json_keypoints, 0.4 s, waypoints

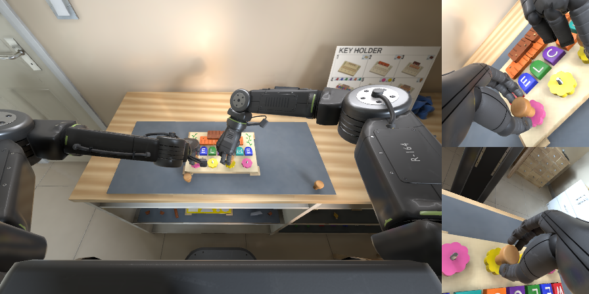R 444 -32 68, 0 0 -100, -86 51 0, 29, tips 12 19 105, 20 60 105, 5 60 105, -9 34 55, -18 33 49. L 445 95 68, 0 0 -100, -99 15 0, 30, tips 13 -18 105, 20 -60 105, 5 -60 105, -8 -34 55, -18 -33 49. Base. Head 0 54. Camera 127 1 571, 59 0 -81, 0 -100 0
{"right": {"points": [444.2, -32.3, 188.4, 464.6, -44.6, 68.3, 422.8, -20.0, 68.4], "thumb": [12.3, 18.6, 104.6], "index": [19.8, 59.9, 105.3], "middle": [4.8, 59.6, 105.3], "ring": [-8.5, 33.7, 55.0], "little": [-18.1, 33.2, 49.5]}, "left": {"points": [445.0, 95.6, 187.7, 420.0, 99.2, 67.8, 469.0, 91.7, 67.6], "thumb": [12.5, -17.8, 104.9], "index": [20.0, -60.1, 105.5], "middle": [5.0, -60.0, 105.3], "ring": [-7.9, -34.2, 54.9], "little": [-17.6, -33.2, 49.3]}, "base": [0.0, 0.0, 0.000], "head": [0.001, 0.941]}

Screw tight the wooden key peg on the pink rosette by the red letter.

{"right": {"points": [444.1, -32.2, 188.1, 455.0, -41.5, 68.1, 432.9, -23.3, 68.1], "thumb": [12.3, 23.1, 104.6], "index": [19.8, 54.5, 105.4], "middle": [5.8, 55.1, 105.3], "ring": [-8.6, 33.6, 55.1], "little": [-18.1, 32.9, 48.9]}, "left": {"points": [444.7, 95.1, 186.9, 431.4, 100.3, 66.9, 458.1, 91.8, 66.9], "thumb": [12.5, -25.4, 105.0], "index": [20.0, -54.1, 105.4], "middle": [5.0, -54.6, 105.3], "ring": [-7.9, -34.1, 53.4], "little": [-17.3, -33.2, 49.7]}, "base": [0.0, 0.1, 0.000], "head": [0.005, 0.940]}
